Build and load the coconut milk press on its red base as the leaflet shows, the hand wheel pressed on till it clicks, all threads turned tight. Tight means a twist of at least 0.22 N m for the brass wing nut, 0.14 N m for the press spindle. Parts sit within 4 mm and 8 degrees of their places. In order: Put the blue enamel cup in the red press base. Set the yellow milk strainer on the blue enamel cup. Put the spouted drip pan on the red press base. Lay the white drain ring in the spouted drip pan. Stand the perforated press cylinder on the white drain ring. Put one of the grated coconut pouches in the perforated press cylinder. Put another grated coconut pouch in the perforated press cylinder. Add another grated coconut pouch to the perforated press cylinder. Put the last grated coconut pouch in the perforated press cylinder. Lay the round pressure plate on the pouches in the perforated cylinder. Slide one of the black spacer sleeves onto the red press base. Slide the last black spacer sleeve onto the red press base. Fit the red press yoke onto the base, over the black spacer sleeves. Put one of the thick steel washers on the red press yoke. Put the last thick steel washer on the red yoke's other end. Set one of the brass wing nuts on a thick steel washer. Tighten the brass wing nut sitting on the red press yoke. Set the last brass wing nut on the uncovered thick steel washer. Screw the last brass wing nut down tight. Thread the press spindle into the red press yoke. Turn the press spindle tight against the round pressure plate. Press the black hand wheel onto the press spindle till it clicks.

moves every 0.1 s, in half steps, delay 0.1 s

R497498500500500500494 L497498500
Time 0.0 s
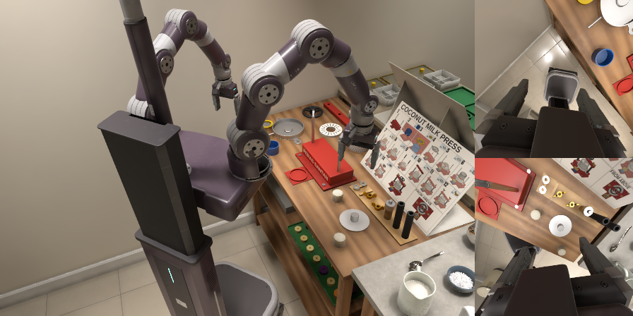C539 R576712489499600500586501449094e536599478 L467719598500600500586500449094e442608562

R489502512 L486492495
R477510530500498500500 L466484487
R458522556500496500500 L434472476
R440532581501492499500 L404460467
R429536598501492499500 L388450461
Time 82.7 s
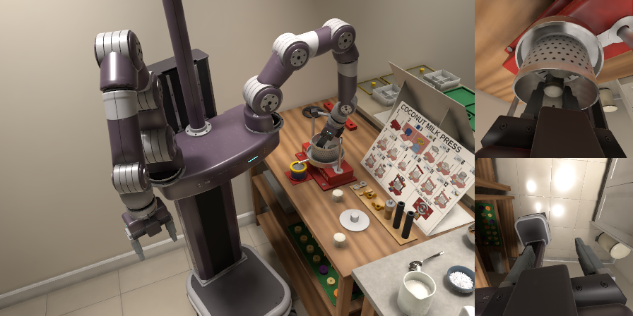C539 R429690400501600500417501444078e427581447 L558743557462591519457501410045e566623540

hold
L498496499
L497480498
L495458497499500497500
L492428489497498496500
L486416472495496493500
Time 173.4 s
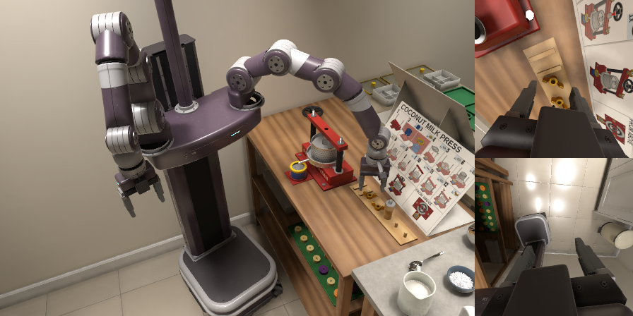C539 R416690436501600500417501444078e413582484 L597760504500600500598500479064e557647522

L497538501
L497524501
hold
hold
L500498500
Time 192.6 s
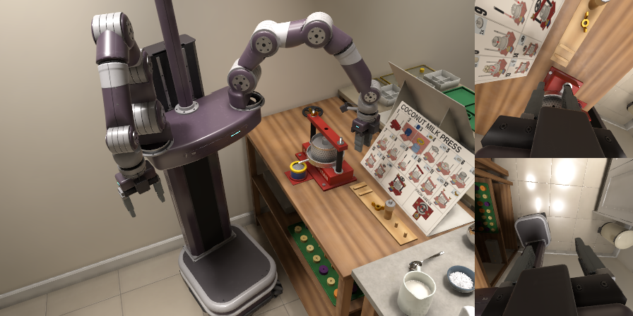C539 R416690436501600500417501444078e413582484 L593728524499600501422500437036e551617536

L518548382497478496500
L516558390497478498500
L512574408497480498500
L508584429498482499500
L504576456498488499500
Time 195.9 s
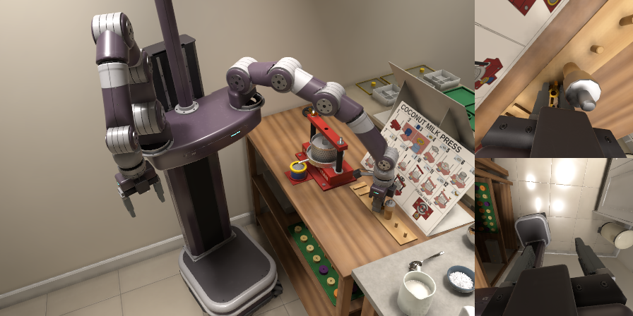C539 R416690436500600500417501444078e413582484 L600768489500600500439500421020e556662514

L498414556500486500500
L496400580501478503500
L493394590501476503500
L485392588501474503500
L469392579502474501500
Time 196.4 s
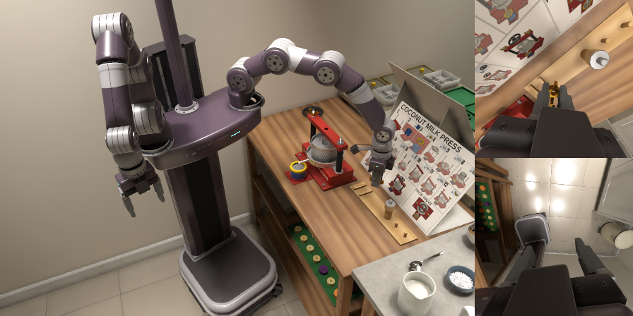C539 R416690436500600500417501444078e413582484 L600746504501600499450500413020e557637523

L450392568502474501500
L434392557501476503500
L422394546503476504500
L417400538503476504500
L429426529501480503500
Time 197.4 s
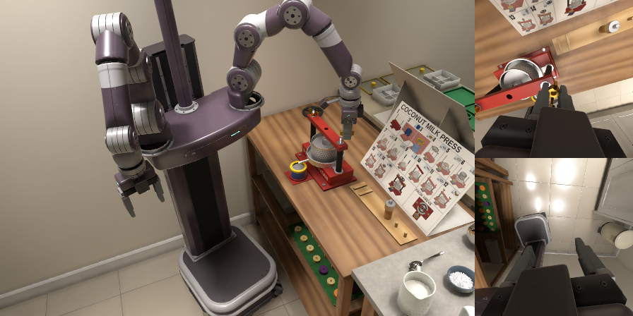C539 R416690436501600500417501444078e413582484 L576710524500600500481500402020e534599538

hold
L491502511
L484506521
L479508525
L481508521
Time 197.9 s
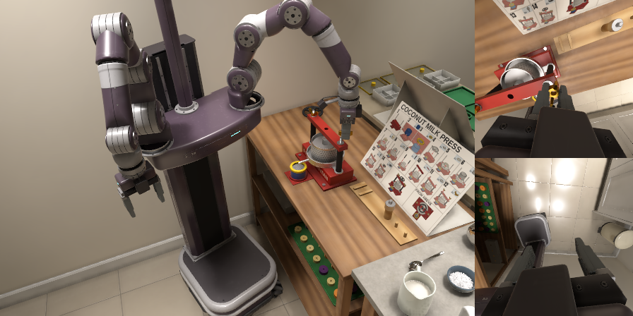C539 R416690436501600500417501444078e413582484 L575711526500600500481500402020e534599539

L488508514
L494508506
L497508501
L500508500
L500506500
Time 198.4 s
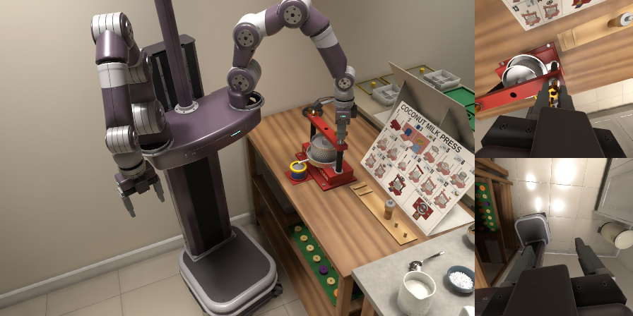C539 R416690436501600500417501444078e413582484 L572714529500600500481500402020e534599540

hold
hold
hold
L497508501
L497516501
L497518501
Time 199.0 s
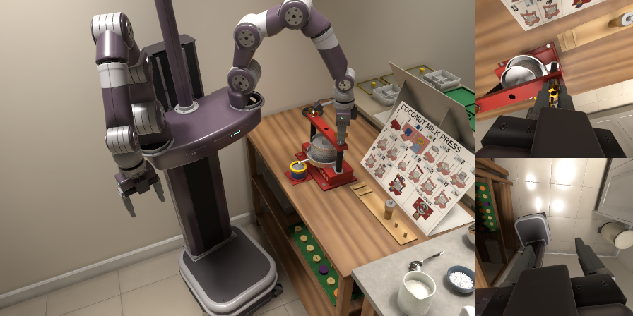C539 R416690436501600500417501444078e413582484 L572715529500600500481500402020e535600540

L497512501
L497506501500504500500
L497502501500514500500
L497502501500550500500
L497502501500586500500
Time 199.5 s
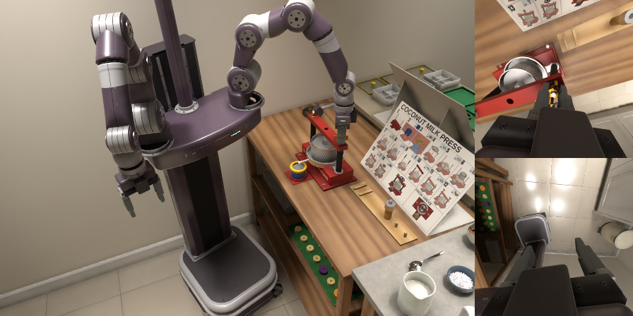C539 R416690436501600500417501444078e413582484 L573718529500600500477500403020e536602540

L497502501501608498500
L497502501501604498500
L497502501500568500500
hold
hold
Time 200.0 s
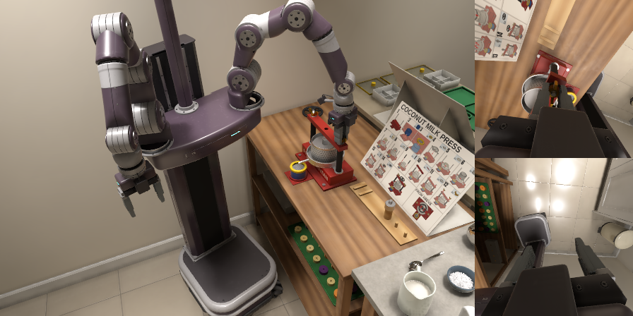C539 R416690436501600500417501444078e413582484 L573718529501600500416500446020e536602540

hold
L500498500
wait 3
L500498500500500500540
L499498502500500500540
L497498501500500500536
L497500501
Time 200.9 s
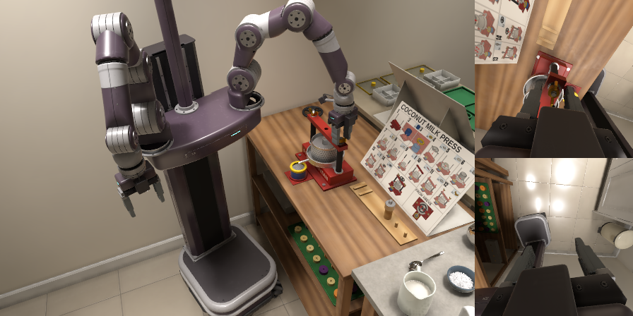C539 R416690436501600500417501444078e413582484 L573718529500600500415500448059e536602540

hold
hold
L498494487
L496482454
L487478433500498500500
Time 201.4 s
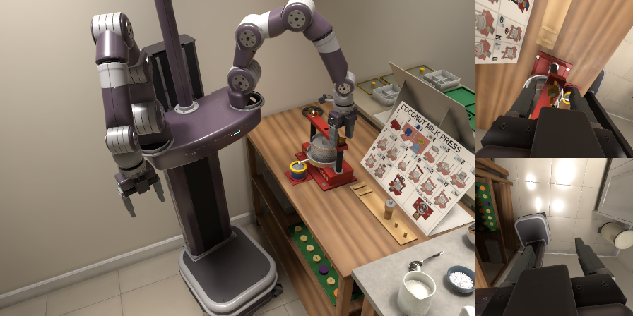C539 R416690436501600500417501444078e413582484 L573718528500600500415500448065e536602539

L469484437500492500500
L451494461500484500500
L439498498500482500500
L441498531500482500500
L456500553497482501500
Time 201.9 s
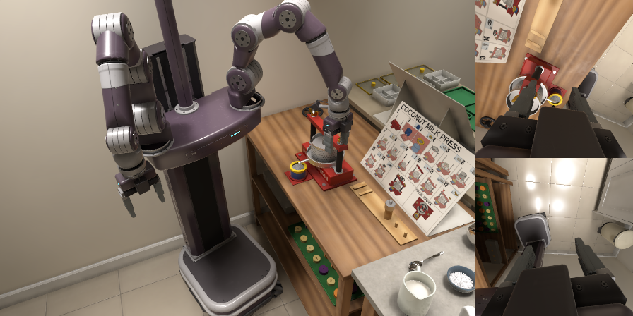C539 R416690436500600500417501444078e413582484 L564715517501600501420501440065e530599534

L479500562499480502500
L514500553500480500500
L541498532500482500500
L563500503502482501500
L569500475502480501500
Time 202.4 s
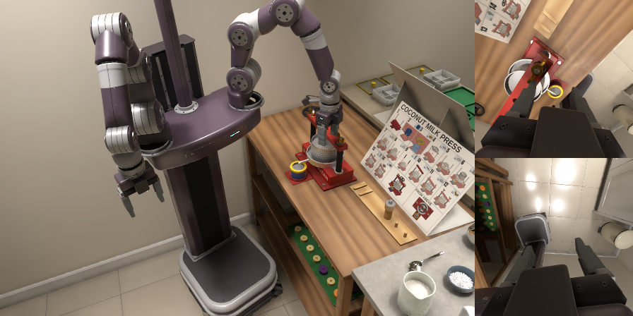C539 R416690436501600500417501444078e413582484 L562715529501600499431500428064e529597540

L562498450501480498500
L540498437501482498500
L504500440501482498500
L475498454499482497500
L448498478498482499500
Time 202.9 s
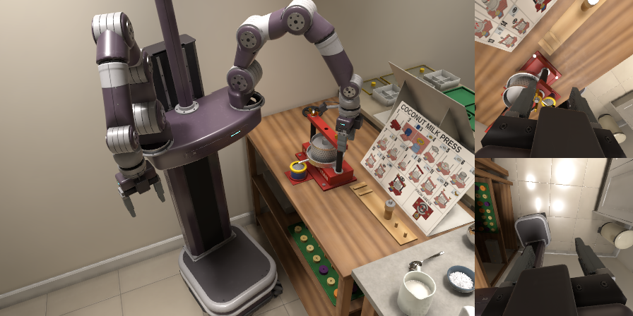C539 R416690436500600500417501444078e413582484 L574716518500600501445501417065e535602534

L435498505498482499500
L437500534497482501500
L455500551499482502500
L489498556499482502500
L524498548502480501500
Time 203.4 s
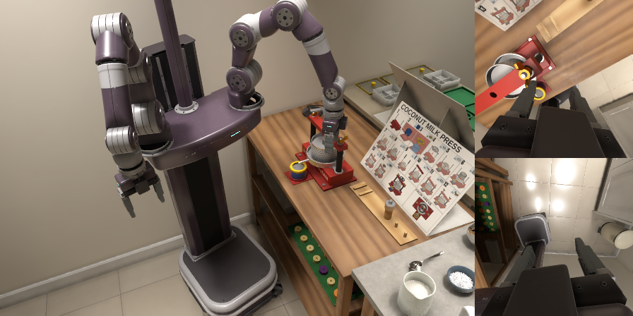C539 R416690436501600500417501444078e413582484 L561716520501600500459500409064e529598535

L555500529502480501500
L573500504502482501500
L576500479500482500500
L564498460501482498500
L532500447501482498500
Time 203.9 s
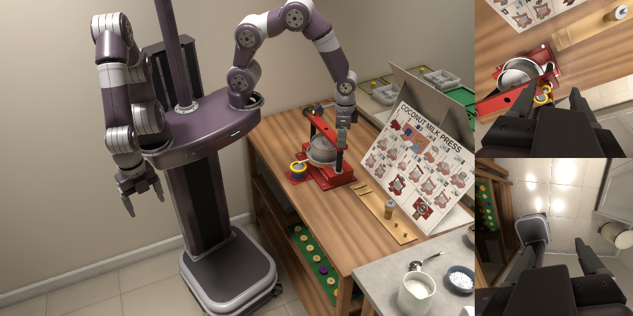C539 R416690436501600500417501444078e413582484 L574716524499600500475500403065e536602537

L495498447499482497500
L461498460499482497500
L438498479498482499500
L431498505498480499500
L442500529500480500500
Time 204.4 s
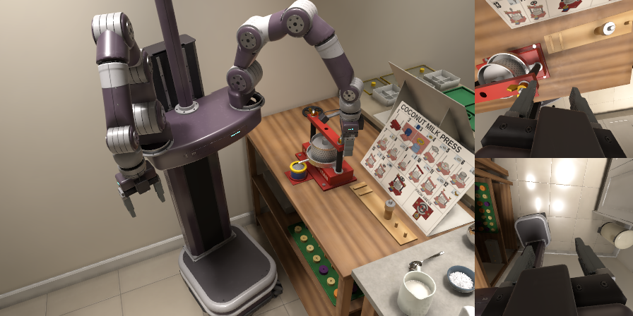C539 R416690436500600500417501444078e413582484 L572716514500600501492501400065e535602532

L468500549499482502500
L504500555499482502500
L538500551501482503500
L564500533502480501500
L578498512501480498500
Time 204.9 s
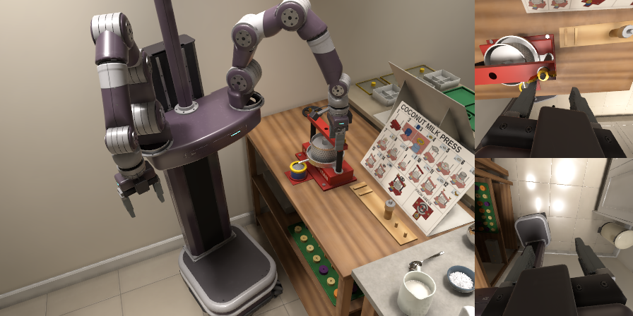C539 R416690436501600500417501444078e413582484 L568716524500600500509500400064e533600537

L573498488501482498500
L550498464500482500500
L518500448501482498500
L481498448501482498500
L452498459499482497500
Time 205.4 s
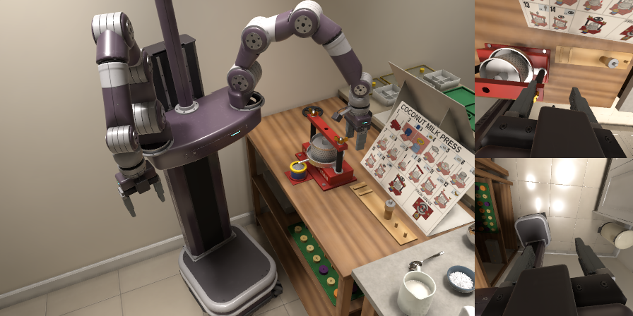C539 R416690436501600500417501444078e413582484 L583716520499600501526501404065e541605535

L434498479498482499500
L434498504499482502500
L453498531499480502500
L482500552499480502500
L515500563500482500500
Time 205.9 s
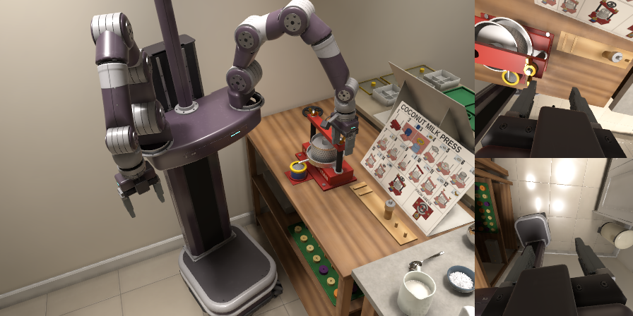C539 R416690436500600500417501444078e413582484 L570716517500600500542500409064e534601533

L532502562502468501500
L522506547502436501500
L507510529500406500500
L493512512500390500500
L487510502500404500500
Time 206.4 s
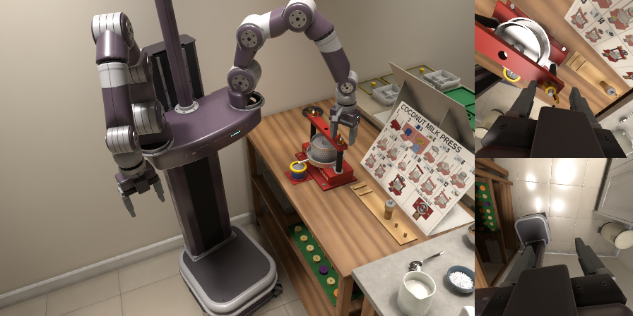C539 R416690436501600500417501444078e413582484 L574718529499600500578500438065e537602540

L492504498501446498500
hold
L500498500500498500500
L499498502
hold
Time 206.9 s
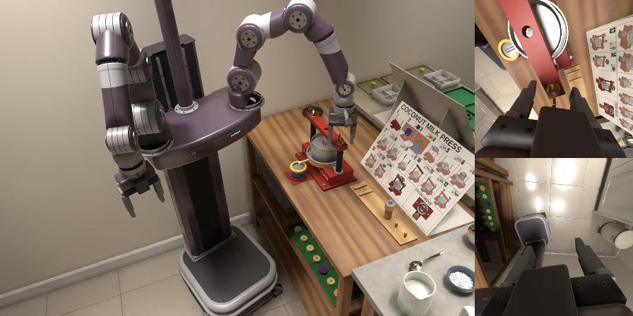C539 R416690436501600500417501444078e413582484 L573719529500600500598500478065e537603539

L497498501500502500460
L497498501500500500460
L498498499500500500460
L500498500500500500474
hold
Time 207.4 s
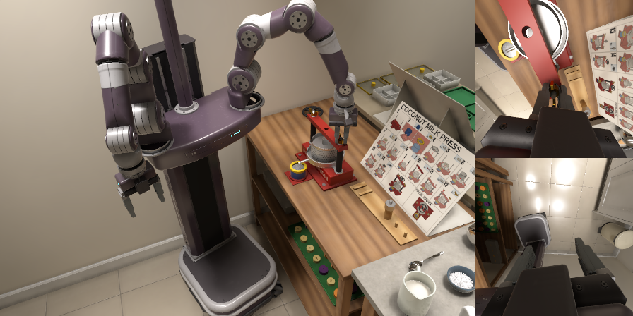C539 R416690436501600500417501444078e413582484 L573719529499600500598501478020e537603540

hold
L497498501500516500500
L497498501500556500500
L497498501500592500500
L499498502500608500500
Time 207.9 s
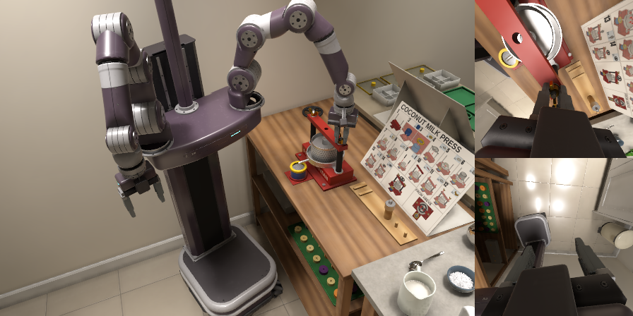C539 R416690436501600500417501444078e413582484 L573719529500600500588500453019e537603539

L499498502500608500500
L500498500500608500500
L500498500500610500500
L500498500500610500500
L500498500500602500500
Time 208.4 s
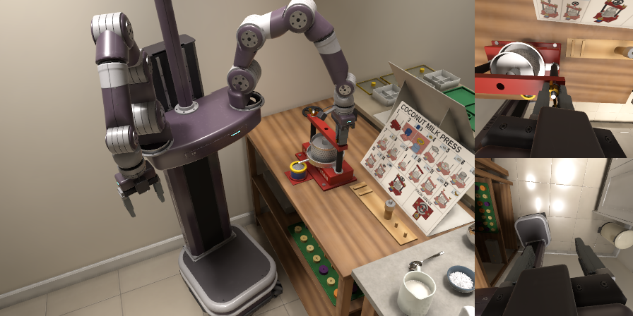C539 R416690436501600500417501444078e413582484 L573719529500600500509500400019e537603539

L500498500501584498500
L500498500501566498500
L500498500500550500500
L499498502500538500500
L499498502500526500500
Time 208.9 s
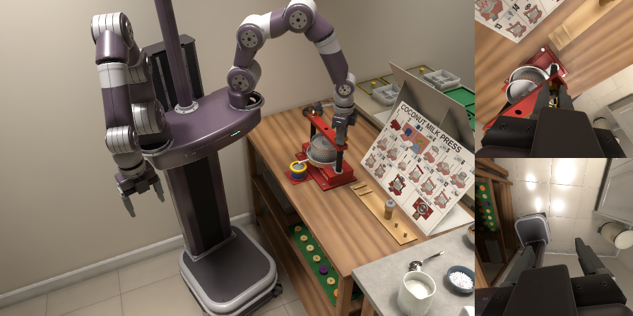C539 R416690436501600500417501444078e413582484 L573719529500600500448500415019e537603539

L499498502500518500500
hold
hold
L500498500500508500500
L500498500500514500500
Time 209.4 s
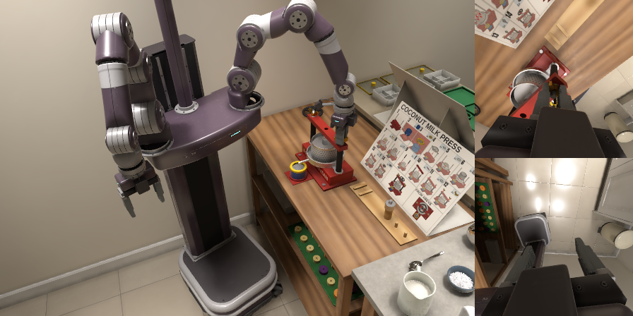C539 R416690436501600500417501444078e413582484 L573719529500600500439500421019e537603539

L500498500501512498500
hold
hold
L499498502500510500500
L499498502500518500500
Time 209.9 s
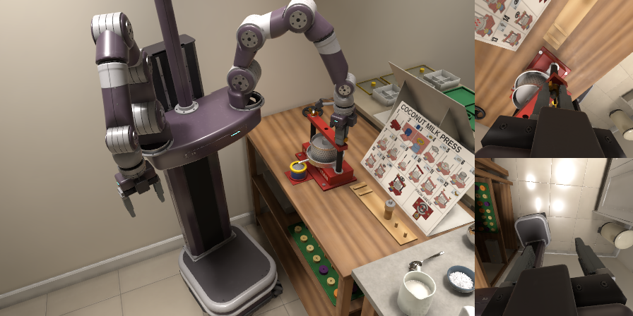C539 R416690436501600500417501444078e413582484 L573719529500600500434500425019e537603539

L499498502500514500500
hold
hold
L500498500500510500500
L498498499500518500500
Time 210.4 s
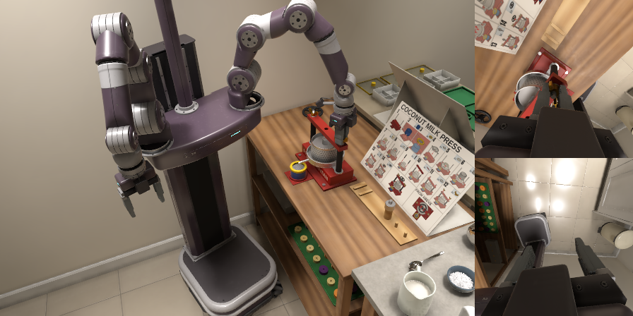C539 R416690436501600500417501444078e413582484 L573719529500600500428500430019e537603539

hold
L499498502500506500500
hold
hold
L499498502500510500500
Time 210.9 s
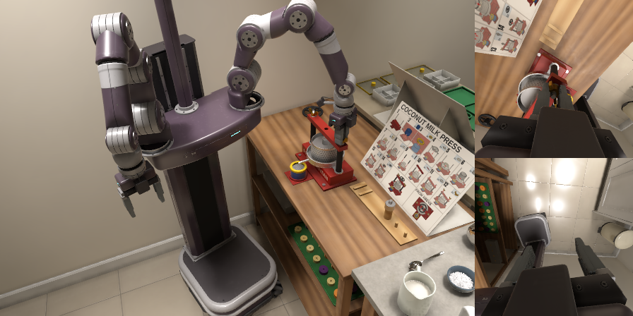C539 R416690436501600500417501444078e413582484 L573719529500600500424500435019e537603539

L498498499500516500500
hold
hold
hold
hold
L499498502500512500500
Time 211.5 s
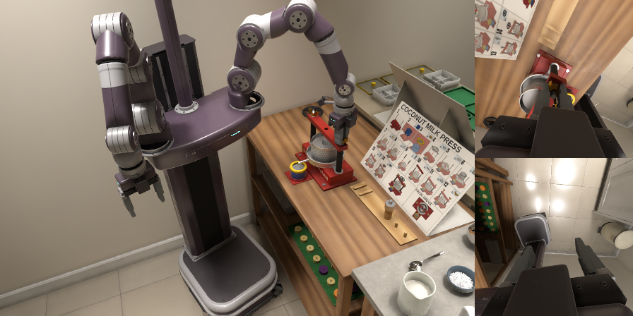C539 R416690436501600500417501444078e413582484 L573719529500600500420500440019e537603539

L497498501500520500500
L498498499500516500500
hold
hold
hold
L500498500500502500532
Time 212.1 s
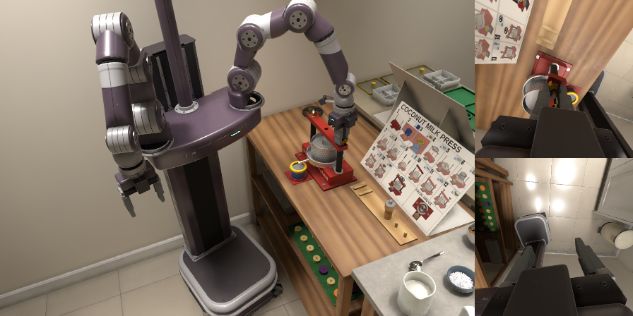C539 R416690436501600500417501444078e413582484 L573719529500600500415500448019e537603539

hold
hold
L497500501
L497496501
L498480499
